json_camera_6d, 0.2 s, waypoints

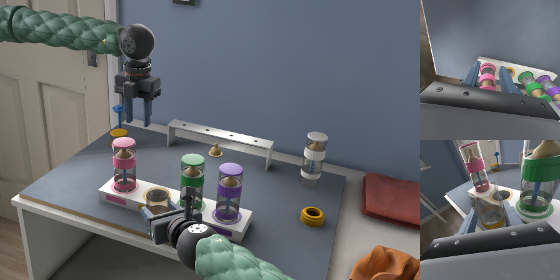R -121 162 991, -48 -22 85, 87 -17 46, 55. L -192 -54 1124, -6 89 45, 93 21 -30, 42. Base. Camera 675, 6 -89 -45
{"right": {"position": [-0.121, 0.162, 0.991], "rotation": [-0.039, -0.961, -0.272, 0.874, -0.165, 0.457], "gripper": 0.055}, "left": {"position": [-0.192, -0.054, 1.124], "rotation": [0.360, -0.398, 0.844, 0.931, 0.215, -0.296], "gripper": 0.042}, "base": [0.000, 0.000, 0.000]}

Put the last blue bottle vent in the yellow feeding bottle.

{"right": {"position": [-0.121, 0.162, 0.990], "rotation": [-0.037, -0.960, -0.276, 0.874, -0.165, 0.457], "gripper": 0.051}, "left": {"position": [-0.226, -0.086, 1.215], "rotation": [0.365, -0.401, 0.840, 0.929, 0.220, -0.298], "gripper": 0.042}, "base": [0.000, 0.000, -0.001]}
